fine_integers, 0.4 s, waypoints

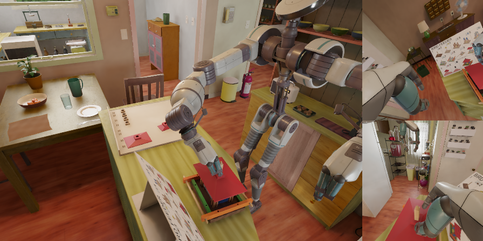R 698 317 195, -45 8 -89, 16 99 0, 28, tips 22 24 154, 22 91 155, 9 55 92. L 580 633 348, 0 0 -100, -98 -20 0, 15, tips 21 -33 153, 23 -83 155, 8 -54 93. Base. Camera 1108 766 822, -40 -72 -56, -88 47 2
69829,31664,19461,-2145,-26644,-552,2816,2205,2438,15362,2172,9133,15479,894,5455,9238,57970,63266,34771,-24337,19851,-72,1503,2136,-3298,15328,2309,-8294,15496,818,-5389,9310,0,0,0

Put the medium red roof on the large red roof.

73117,24129,20229,-4907,-26353,-1194,2841,2186,2455,15362,2165,9105,15479,891,5427,9190,57959,63257,34739,-24340,19853,-66,1457,2130,-3344,15327,2281,-8193,15487,809,-5399,9331,-12,9,-2
